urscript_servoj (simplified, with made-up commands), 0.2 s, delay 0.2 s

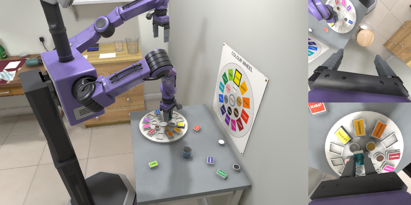R joints 123 26 26 106 104 47 112, 475 -206 70, 0 0 -100, -96 -28 0, 27. L joints 123 -12 61 20 9 -141 86, 587 22 468, 0 0 -100, 0 100 0, 94. Torso joints 839. Base. Camera -88 -954 864, 43 69 -59, 84 -55 -3
right: servoj([2.1393, 0.4517, 0.4484, 1.8448, 1.8142, 0.8165, 1.9467])
right: rq_move(181)
left: servoj([2.1482, -0.2070, 1.0707, 0.3419, 0.1496, -2.4664, 1.4954])
left: rq_move(0)
set_torso([0.839])
set_base([0.000, 0.000, 0.0000])

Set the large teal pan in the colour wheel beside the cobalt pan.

right: servoj([2.0930, 0.3458, 0.4972, 1.7427, 1.8978, 0.8334, 2.3047])
right: rq_move(191)
left: servoj([2.1486, -0.2067, 1.0711, 0.3419, 0.1504, -2.4674, 1.4960])
set_base([0.000, 0.000, -0.0001])
